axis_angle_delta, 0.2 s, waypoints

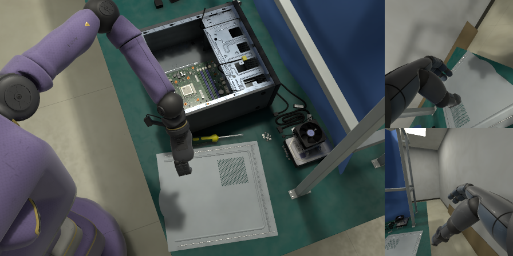R 470 -92 480, 21 76 -61, 92 6 39, 83, tips 17 -11 104, 26 92 107, 7 92 107. L 407 398 186, 20 12 -97, -56 83 -1, 46, tips 17 -10 105, 26 -71 106, 7 -71 106. Camera 563 15 1400, -13 37 -92, 91 42 3

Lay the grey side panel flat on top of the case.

right position: 0.0 0.0 0.0
left position: 0.7 -4.0 -3.1; rotation: 0.95 -0.32 0.01 2.2; gripper: 4.6; thumb: 0.0 0.0 0.0; index: 0.0 0.0 0.0; middle: 0.0 0.0 0.0
